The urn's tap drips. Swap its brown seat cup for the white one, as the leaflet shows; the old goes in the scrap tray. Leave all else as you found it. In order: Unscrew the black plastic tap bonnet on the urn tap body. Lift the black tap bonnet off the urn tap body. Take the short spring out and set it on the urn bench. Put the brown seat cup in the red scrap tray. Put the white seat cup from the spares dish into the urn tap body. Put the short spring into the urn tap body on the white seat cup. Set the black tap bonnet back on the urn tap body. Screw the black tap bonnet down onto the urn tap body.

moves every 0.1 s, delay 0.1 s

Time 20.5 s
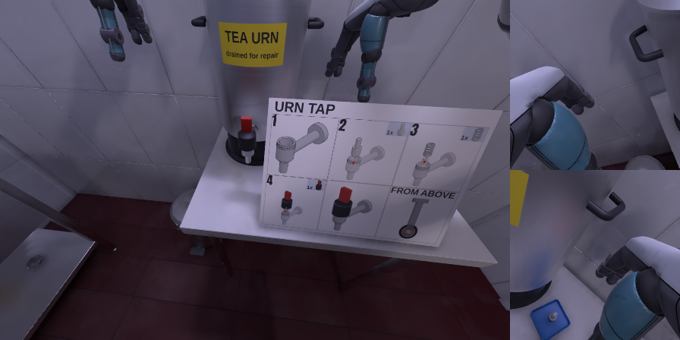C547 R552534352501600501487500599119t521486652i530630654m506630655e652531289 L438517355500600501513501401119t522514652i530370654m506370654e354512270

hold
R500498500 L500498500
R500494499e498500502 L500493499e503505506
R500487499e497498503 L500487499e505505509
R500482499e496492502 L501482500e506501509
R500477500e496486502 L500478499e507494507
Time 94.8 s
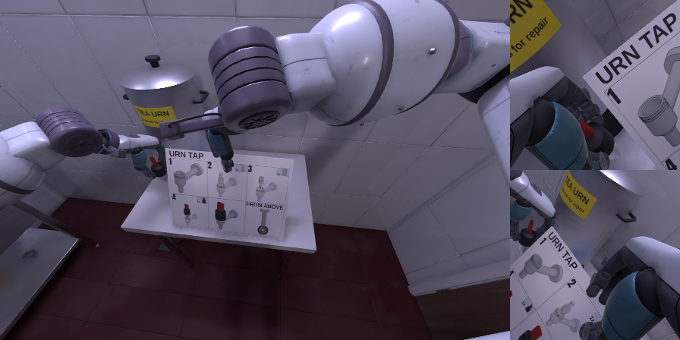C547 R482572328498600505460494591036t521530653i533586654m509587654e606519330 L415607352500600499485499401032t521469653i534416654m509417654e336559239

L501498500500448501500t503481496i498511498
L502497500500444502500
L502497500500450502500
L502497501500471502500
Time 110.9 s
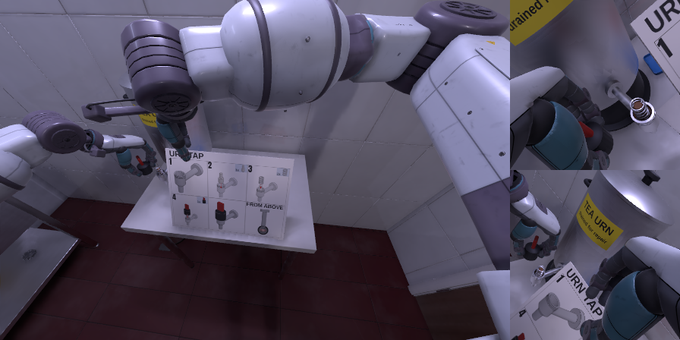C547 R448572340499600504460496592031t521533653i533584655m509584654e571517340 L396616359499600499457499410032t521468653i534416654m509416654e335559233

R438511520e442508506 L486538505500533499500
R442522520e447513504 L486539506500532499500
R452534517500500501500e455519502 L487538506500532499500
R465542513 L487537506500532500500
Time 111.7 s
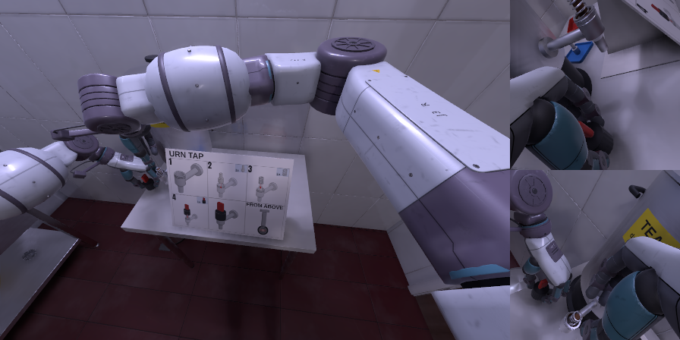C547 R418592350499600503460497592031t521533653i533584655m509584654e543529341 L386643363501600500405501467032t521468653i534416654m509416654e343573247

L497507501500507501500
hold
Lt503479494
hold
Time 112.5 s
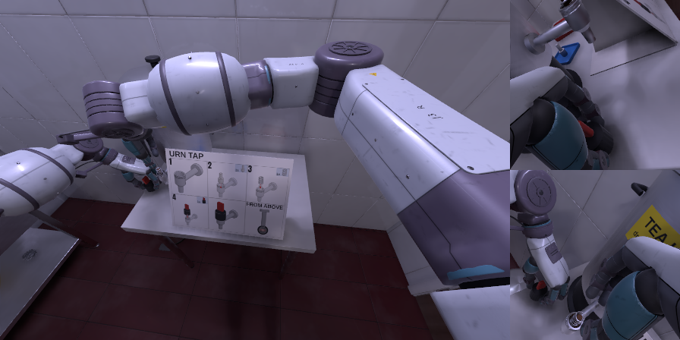C547 R417596352499600504460496591031t521533653i533584655m509584654e542532342 L385646364500600500403500476032t521468653i534416654m509416654e345575252

R498530506e498518500
R499526503e499514500
R500523500
R500514500
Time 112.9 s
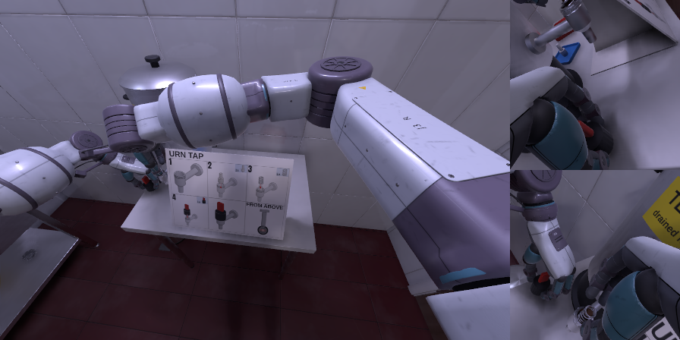C547 R417606353499600503460496591031t521533653i533584655m509584654e542537342 L385646363500600500403500476032t521468653i534416654m509416654e345574252

R500504500
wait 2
R500500500
Rt500504500i500495500m500497501
Rt500506500i500494500m500496501
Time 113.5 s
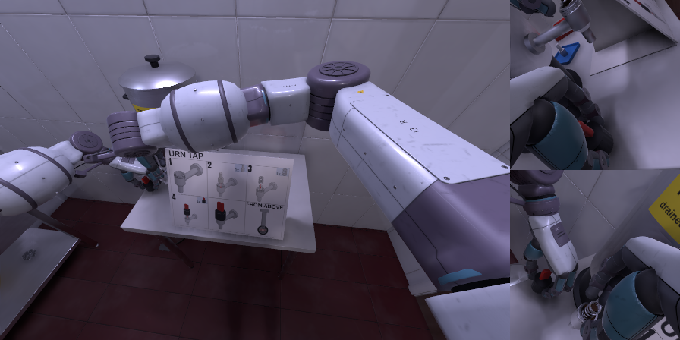C547 R417608353498600504460496591031t521533653i533584655m509584654e542539342 L385646363500600500403500476032t521468653i534416654m509416654e345574252

Ri500494500m500495500
Rt500505500i500494500m500494500
Rt500504500i500494500m500494500
Rt500504500i500494500m500495500
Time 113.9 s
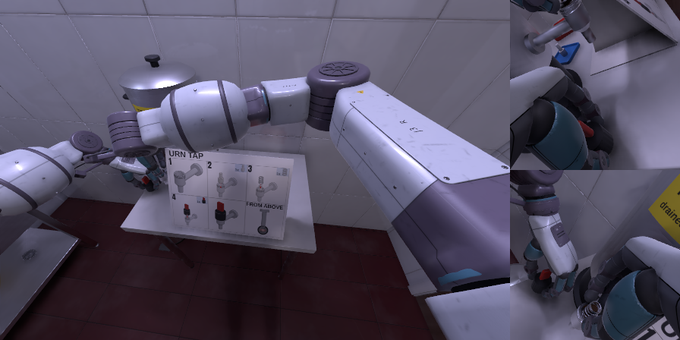C547 R417609353498600504460496591017t522539653i533576655m509578655e542539342 L385646363500600500403500476032t521468653i534416654m509416654e345574252

Rt500500499i500498500m500494500
Ri500499499m500494500
Rt500505499i500495499m500498499
Rt501510498i499493498m499497497
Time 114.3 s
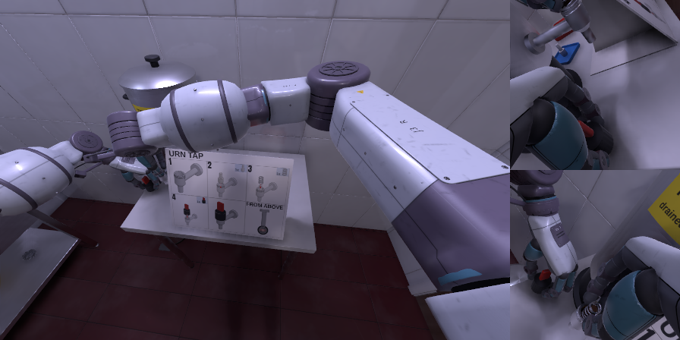C547 R417608353498600504460496591014t521539653i534574655m509573656e542539342 L385646363500600500403500476032t521468653i534416654m509416654e345574252

Rt501513497i499492498m499496497
Rt502511498
R500495500t502508498m500499499
R500486500t503507498
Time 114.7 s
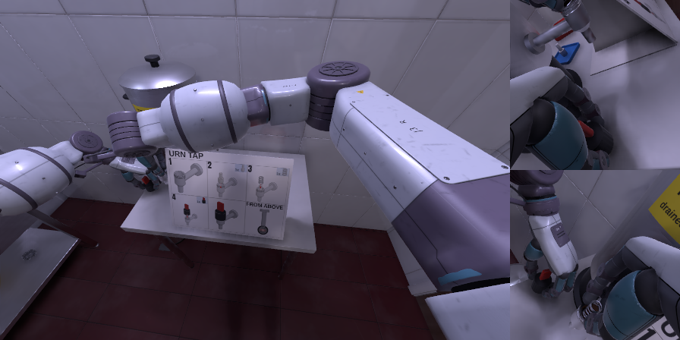C547 R417608353498600504460496591009t520543653i535573655m508570653e542539342 L385646363500600500403500476032t521468653i534416654m509416654e345574252

R500477500
R499472498e501482500
R494477489
R485489473
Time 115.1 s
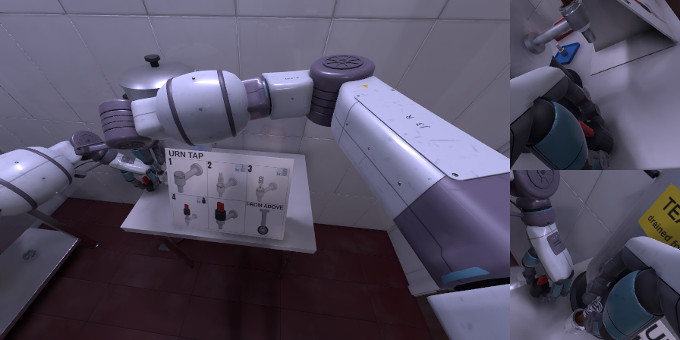C547 R417601353498600504460496591009t520543653i535573655m509571653e542535342 L385646363500600500403500476032t521468653i534416654m509416654e345574252

R480511464
R481535467e473518496
R485554475t504508498i498492497m500499500e476528495
R489561481e480534495
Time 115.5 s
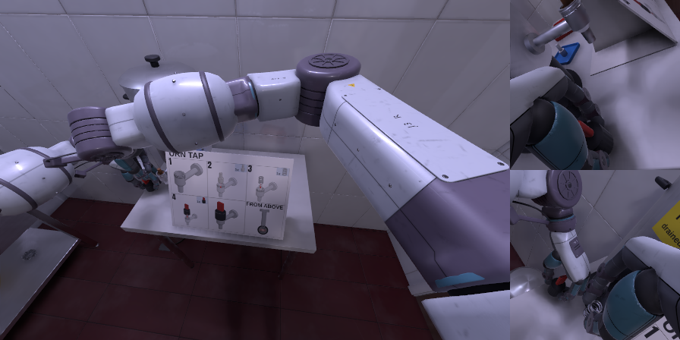C547 R410607340499600504460496591009t520543653i535573655m509571653e531539340 L385646363500600500403500476032t521468653i534416654m509416654e345574252

R491560485e485541494
R493558486e492562491
R494552489e499577486
R497547492t504509498i498491497e503576483
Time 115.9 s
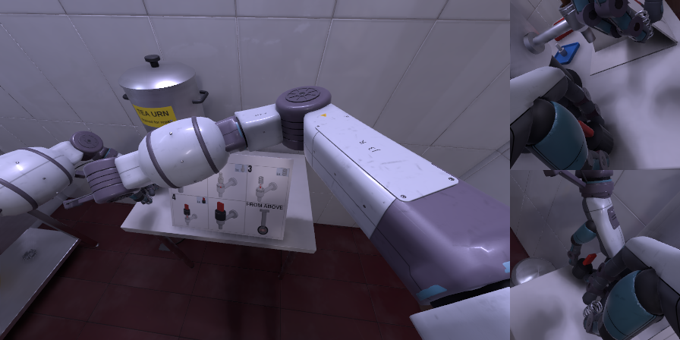C547 R406631334499600504459496591009t521543653i535573655m509571653e527563336 L385646364500600500403500476032t521468653i534416654m509416654e345574252

R498538496t504511497m500499500e502551486
R500529499t504510497
R500520499t504508498i498492497
R500510500t504507498m501500500
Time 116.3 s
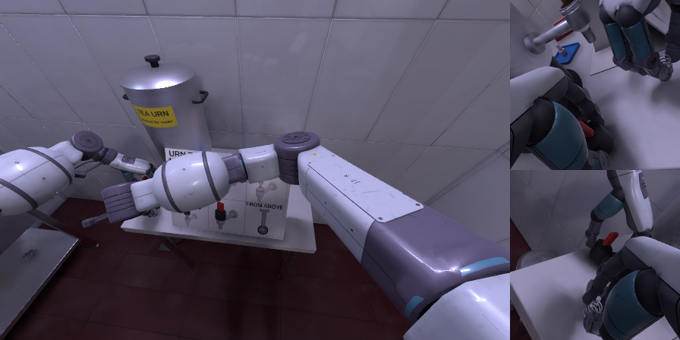C547 R405644332499600504459496591008t521543653i535573655m509571653e528576333 L385646363500600500403500476032t521468653i534416654m509416654e345574252

hold
R500500501500501500500
hold
hold
